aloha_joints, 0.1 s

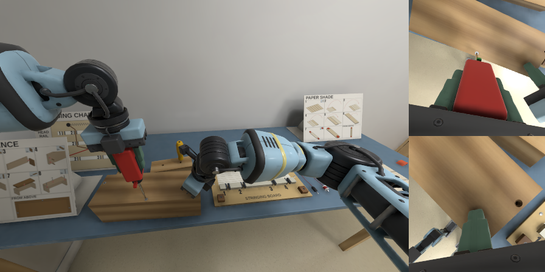R joints 99 24 -84 112 -110 75 32, 441 10 133, 22 32 -92, 83 -56 1, 0. L joints 136 38 -101 108 -67 89 76, 428 158 279, 0 0 -100, 13 -99 0, 42. Torso joints 470. Base. Camera 157 -9 547, 82 -8 -57, -10 -99 0
[2.379, 0.661, -1.767, 1.891, -1.167, 1.561, 1.319, 0.38, 1.722, 0.422, -1.472, 1.959, -1.914, 1.317, 0.566, 0.00, 0.470, 0.000, 0.000, 0.000]

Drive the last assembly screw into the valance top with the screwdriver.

[2.380, 0.649, -1.757, 1.823, -1.165, 1.585, 1.266, 0.29, 1.704, 0.416, -1.490, 1.942, -1.923, 1.307, 0.559, 0.00, 0.470, 0.000, 0.000, 0.000]
